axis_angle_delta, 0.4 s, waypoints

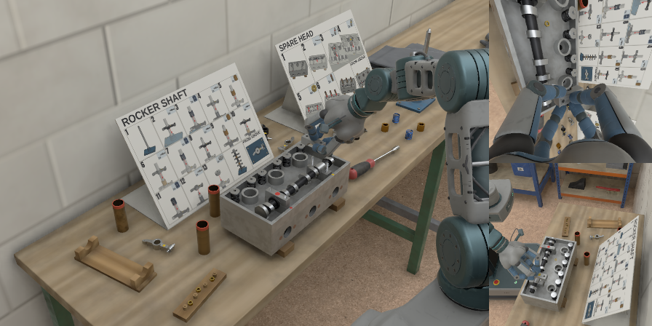R 404 -506 200, 61 -20 -77, 30 -84 45, 13, tips 0 -24 157, 10 0 152, 0 9 152, -25 0 158. Base. Camera 34 570 908, 39 -72 -57, -89 -46 -1

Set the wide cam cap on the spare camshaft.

position: -2.3 0.9 -1.4; rotation: 0.01 -0.21 0.98 3.6; gripper: 0.0; thumb: 0.0 1.6 -0.7; index: -1.0 0.0 -0.6; middle: 0.0 -1.1 -0.7; ring: 2.6 0.0 -1.4
base: 0.0 0.0 0.0
